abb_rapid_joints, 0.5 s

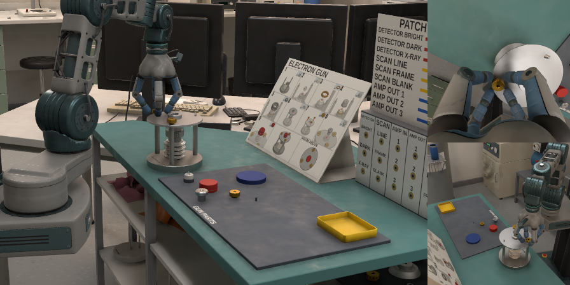R joints -66 16 11 97 0 73 140, 365 432 157, 0 0 -100, -1 -100 0, 37, tips 0 -28 157, 28 0 157, 0 28 157, -28 0 157. Torso joints 586. Base. Camera 217 -1446 625, 16 94 -29, 99 -16 2
MoveAbsJ [-65.9,16.2,10.6,96.6,-0.1,72.8,140.5], vmax, fine, tool0;
g_MoveTo 37.0;
Set_thumb [0.0,-28.1,156.8];
Set_index [27.6,0.0,157.0];
Set_middle [0.0,27.8,157.2];
Set_ring [-27.6,0.0,157.0];
Set_torso [585.9];
Set_base [0.0,0.0,0.0];

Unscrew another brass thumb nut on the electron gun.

MoveAbsJ [-65.7,15.8,10.7,96.5,0.0,72.8,139.1], vmax, fine, tool0;
g_MoveTo 15.0;
Set_thumb [0.0,-17.1,156.8];
Set_index [16.6,0.0,157.0];
Set_middle [0.0,16.8,157.2];
Set_ring [-16.6,0.0,157.0];
